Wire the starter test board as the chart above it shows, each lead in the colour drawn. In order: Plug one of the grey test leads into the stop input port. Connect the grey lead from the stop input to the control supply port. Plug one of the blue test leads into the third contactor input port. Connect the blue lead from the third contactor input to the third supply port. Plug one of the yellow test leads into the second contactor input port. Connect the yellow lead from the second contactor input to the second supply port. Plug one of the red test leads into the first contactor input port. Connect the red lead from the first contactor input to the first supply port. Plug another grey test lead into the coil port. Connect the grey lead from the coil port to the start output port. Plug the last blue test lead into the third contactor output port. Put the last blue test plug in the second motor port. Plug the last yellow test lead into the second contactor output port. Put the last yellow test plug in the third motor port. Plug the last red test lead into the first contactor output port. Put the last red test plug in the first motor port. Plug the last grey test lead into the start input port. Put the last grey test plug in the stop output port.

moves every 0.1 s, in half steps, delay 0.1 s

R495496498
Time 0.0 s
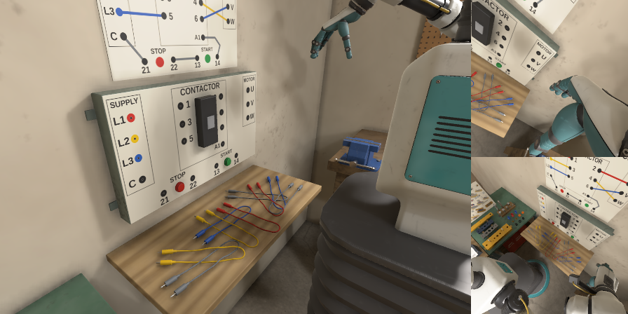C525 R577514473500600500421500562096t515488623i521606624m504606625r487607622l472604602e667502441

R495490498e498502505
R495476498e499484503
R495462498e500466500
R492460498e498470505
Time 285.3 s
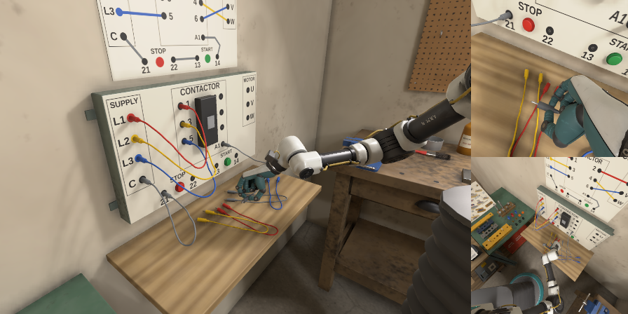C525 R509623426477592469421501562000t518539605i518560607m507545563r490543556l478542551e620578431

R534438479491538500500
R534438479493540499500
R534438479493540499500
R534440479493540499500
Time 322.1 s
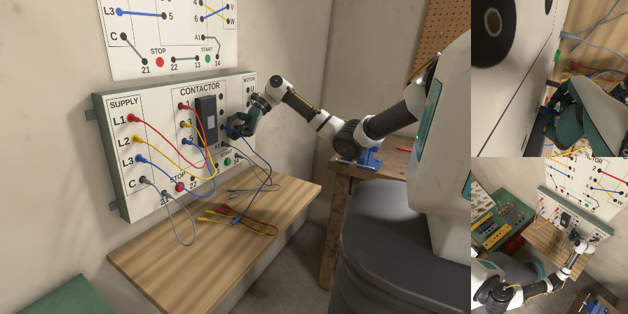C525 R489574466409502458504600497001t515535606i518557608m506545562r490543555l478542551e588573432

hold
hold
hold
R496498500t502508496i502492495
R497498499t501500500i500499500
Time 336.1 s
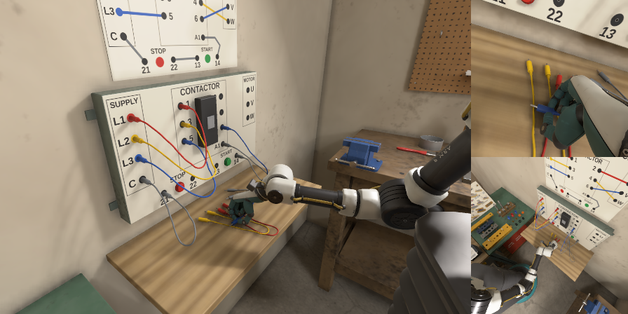C525 R498643422474593475431500573000t518535606i519556607m507543571r490540563l479539557e599595378

Rt501515491m500500497r500500497l500500498
Rm500500497r500500497l500501498
hold
Rt501515491m500500497r500501497l500501498
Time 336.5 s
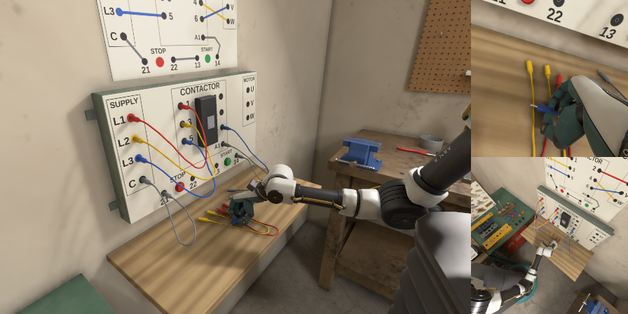C525 R498643422474593475431500573000t518535606i519557608m507543567r490540559l479540554e599595378

hold
R502498499
R506488503m500501498r500501499l500501499
R511474507
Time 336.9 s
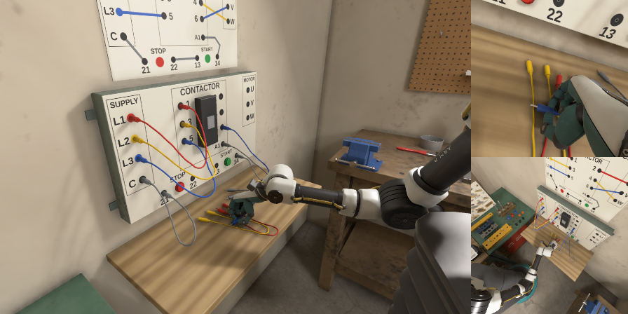C525 R498643422474593475431500573000t518535606i519557608m507543564r490541557l478541552e599595378

R517454513
R521438516i503485491m500501499r500501499
R520416514500504500500
R517400506498508501500
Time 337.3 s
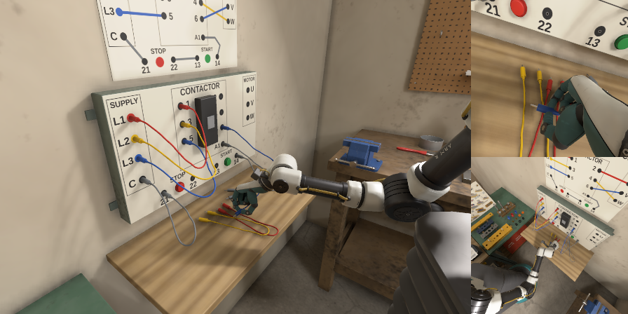C525 R502634425474593475431500573001t518535606i519556608m507545562r490542556l478542551e603594382

R515388503498512501500
R516386500497514502500
R516384500496516500500
R516384500496516500500
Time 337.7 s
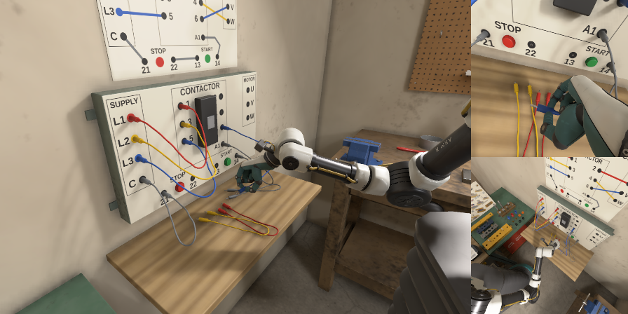C525 R505612426470592476438501579001t518535606i519557608m507545562r490542556l478542551e608589391

R514382501497516499500
R514382501497514499500
R514382501496514500500
R514382501497516502500
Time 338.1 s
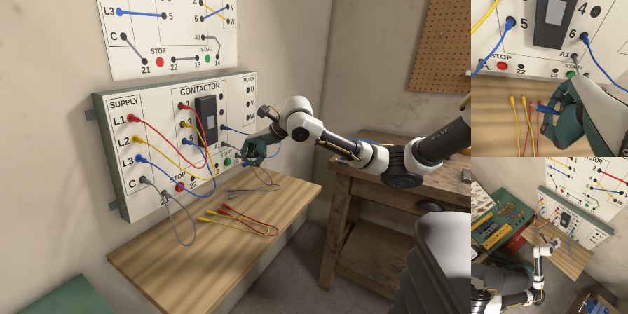C525 R508589427468592477447502585001t518535606i519557608m507545562r490542556l478542551e609582401

R514384501497516502500
R513384499497516499500
R513386502497516499500
R514400508496518500500
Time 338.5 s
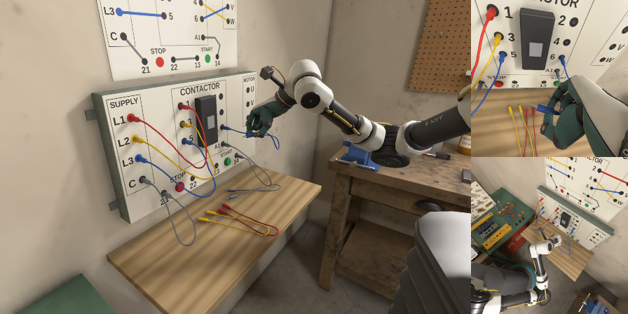C525 R511566428464591479457504590001t518535606i519557608m507545562r490542556l478542551e606571410

R516440532494524501500
R520476555494532501500
R521502569494538501500
R520506572492540502500
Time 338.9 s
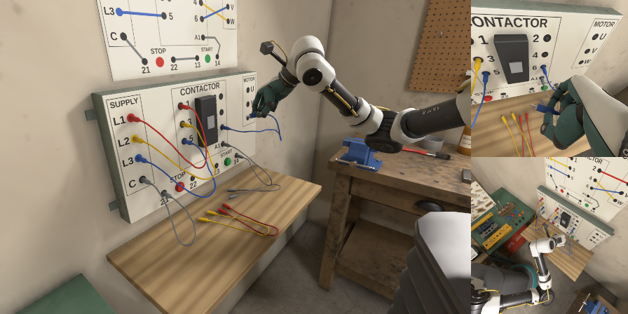C525 R515556436460590483475507597001t518535606i519557608m507545562r490542556l478542551e604562416

R519506570492540502500
R518504568494538501500
R518504568494538501500
R518506568494538501500
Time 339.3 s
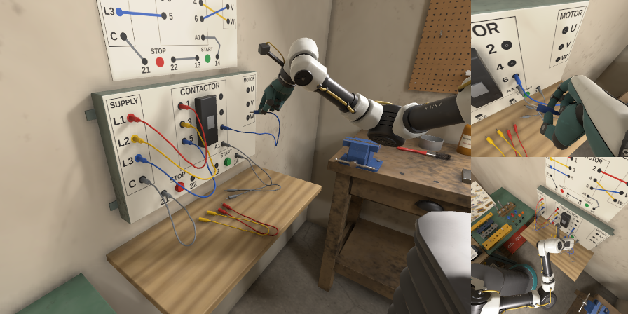C525 R519558451455589489501513599001t518535606i519557608m507545562r490542556l478542551e606559419

R519506570492540502500
R518506568494540501500
R519506570494540501500
R518506568494538501500
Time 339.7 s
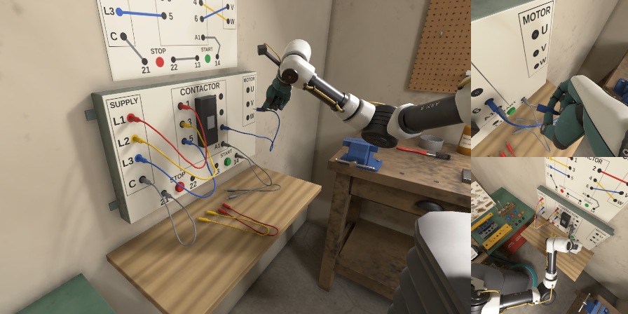C525 R522560465452588497528519594001t518535606i519557608m507545562r490542556l478542551e602559418

R519504570495540503500
R519504570495540503500
R517504566494538501500
R510504563494534501500
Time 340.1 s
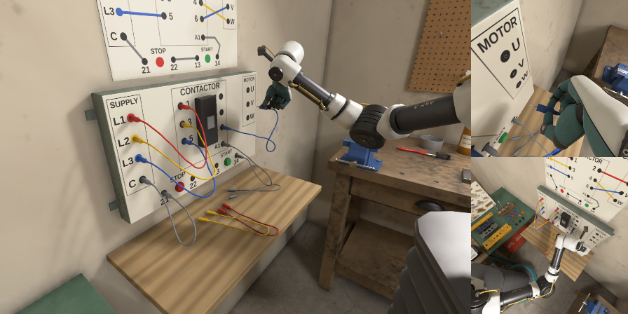C525 R526562481451587506552524582001t518535606i519557608m507545562r490542556l478542551e593558416

R492502555497524502500
R474500543500512500500
R475496521
R487496505
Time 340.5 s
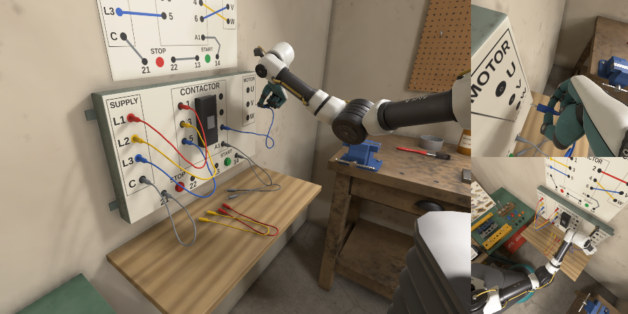C525 R524563492452587510563527573001t518535606i519557608m507545562r490542556l478542551e580554414

hold
hold
hold
hold
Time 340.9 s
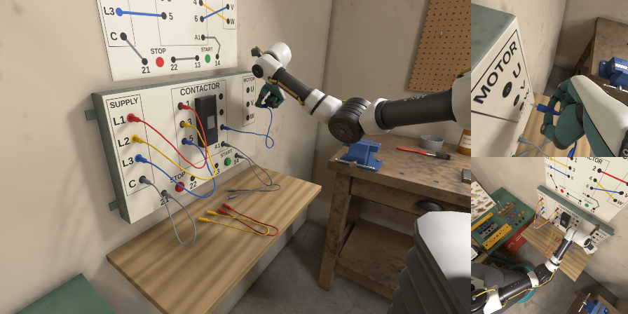C525 R523563492452587510563526573001t518535606i519557608m507545562r490542556l478542551e577553413

R502494495
hold
hold
hold
R492496507
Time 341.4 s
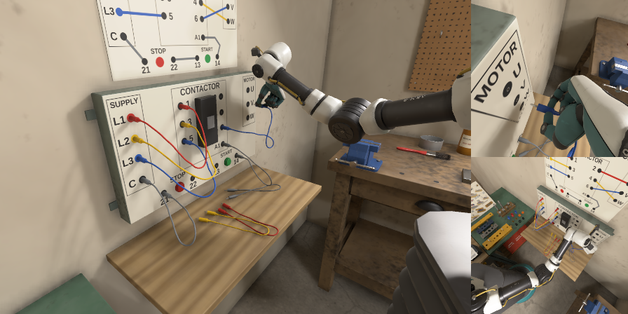C525 R523562492452587510563526574001t518535606i519557608m507545562r490542556l478542551e577553413

R480498514
R474498515
R479498512
R486498508
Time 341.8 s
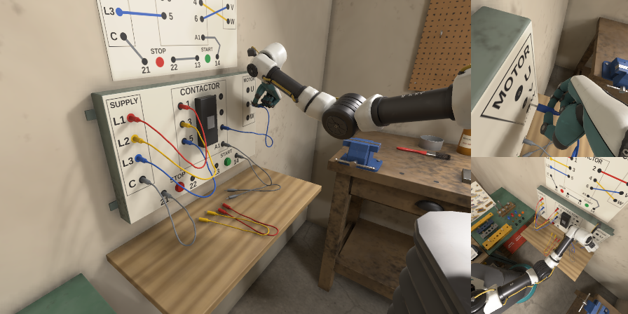C525 R519563495452587510563526574001t518535606i519557608m507545562r490542556l478542551e572549412

R493496504
hold
hold
hold
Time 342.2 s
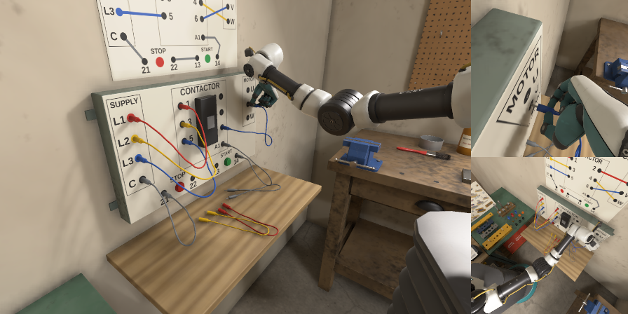C525 R517563496452587510563526574001t518535606i519557608m507545562r490542556l478542551e568546411

hold
hold
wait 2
R501494497
R499492498
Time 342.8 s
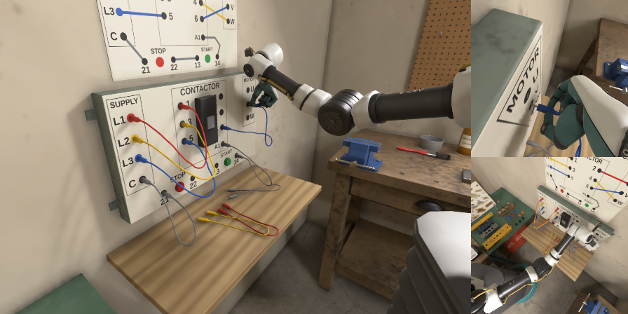C525 R517563496452587510563526574001t518535606i519557608m507545562r490542556l478542551e568546411

R496492500
R492494502
R490494503
R490494503
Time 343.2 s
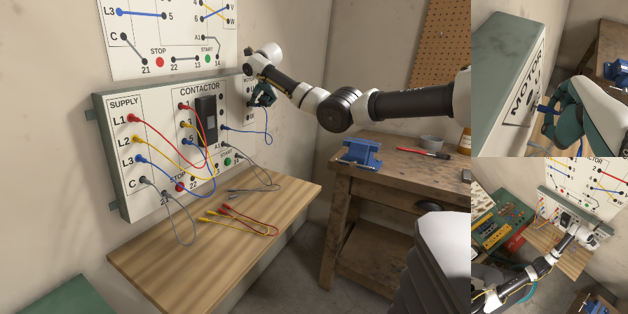C525 R516562497452587510563526573001t517535606i519557608m507545562r490542556l478542551e567545410

R494496501
hold
hold
Rt502512494i502488493
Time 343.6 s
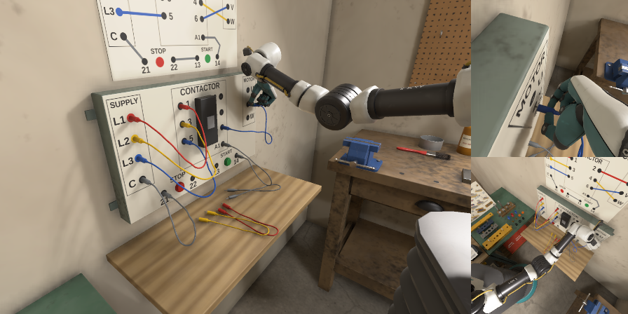C525 R516562497452587510563526573001t517535606i519557608m507545562r490542556l478542551e565543410

R500496496t501504498i501496498
R502496495t500499500i500501500
R505498493t500496500i499503500
R511500487t500496501i499503500
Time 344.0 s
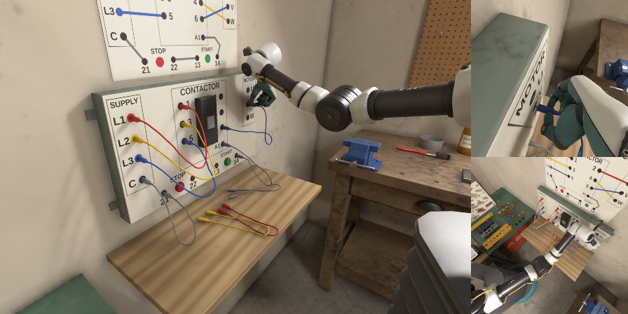C525 R516562497452587511563526574003t517534606i519558608m507545562r490542556l478542551e566544410

R517502481
R516500484t500501500
Rt500501499i500502499m500499502r500499502l500499501
Rm500498507r500499504
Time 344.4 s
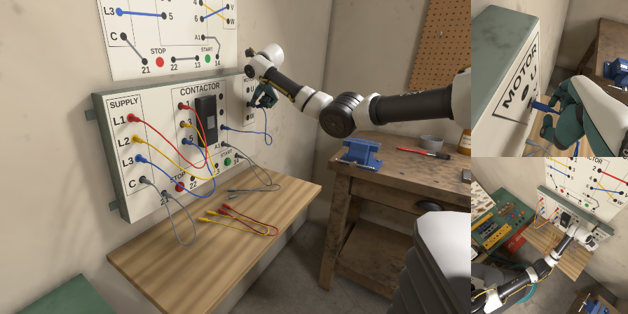C525 R517563495452587511563526574007t517531607i518561608m507545562r490542556l478542551e570548411

Rt501505500i500495500m499499512r500498510l501498508
Ri500495500
Ri500495500
Ri501495500m500500501
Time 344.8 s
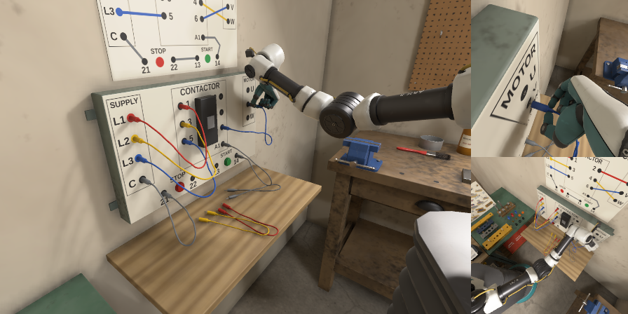C525 R518563495452587510563526574000t518536607i518558608m506544574r490540566l479539559e570548411

Rt500497500i500499500
Rt500501498i500497498m500500499r500500499l500500499
Rt501504497i501496497m500500497r500500497l500500497
Rt501504497i501496497
